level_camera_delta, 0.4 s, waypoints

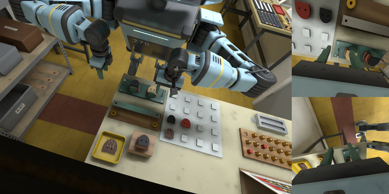R -123 540 462, 0 100 0, 23 0 97, 46. L 173 558 388, 1 100 0, -97 1 24, 59. Base. Camera 650, 13 84 53, 99 -15 0

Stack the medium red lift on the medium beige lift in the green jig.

R500500500 L602514401501500500500 B500500500
